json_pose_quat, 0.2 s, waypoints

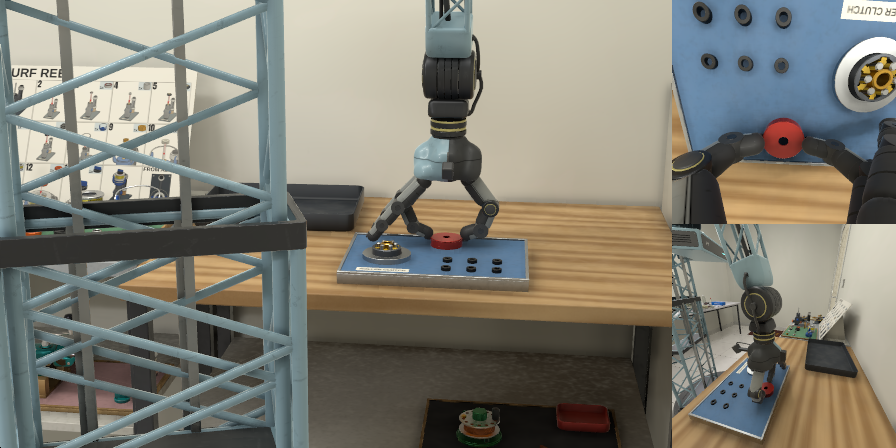R 478 -511 33, 0 0 -100, 34 94 0, 45, tips 0 -36 159, 30 121 160, 0 32 160, -30 119 162. Camera -1277 19 580, 94 -18 -28, -19 -98 -1
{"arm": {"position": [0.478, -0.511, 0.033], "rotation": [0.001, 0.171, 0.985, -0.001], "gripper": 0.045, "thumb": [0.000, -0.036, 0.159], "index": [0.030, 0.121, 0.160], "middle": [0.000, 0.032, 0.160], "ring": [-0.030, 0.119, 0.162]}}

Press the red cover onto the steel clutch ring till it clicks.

{"arm": {"position": [0.478, -0.511, 0.036], "gripper": 0.030, "thumb": [0.000, -0.032, 0.157], "index": [0.030, 0.117, 0.163], "middle": [0.000, 0.029, 0.159], "ring": [-0.030, 0.116, 0.164]}}
